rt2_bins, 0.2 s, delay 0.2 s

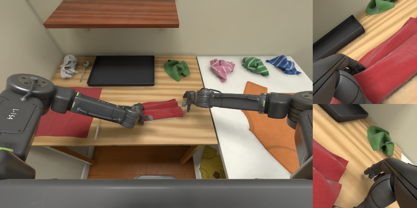R 529 -169 878, -1 5 -100, 100 9 0, 80, tips 12 -7 104, 18 85 105, 3 86 106, -11 85 103, -24 85 87. L 460 74 864, 1 -14 -99, -100 -7 0, 81, tips 12 9 104, 18 -86 105, 3 -88 105, -11 -89 102, -23 -84 88. Base. Head 0 57. Camera 124 -1 1503, 54 0 -84, 0 -100 0

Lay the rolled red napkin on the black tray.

0 127 133 128 128 128 128 2 128 128 128 128 128 128 128 128 128 128 128 128 128 128 128 128 128 128 128 128 128 1 128 128 128 128 128 128 128 128 128 128 128 128 128 128 128 128 128 128 128 128
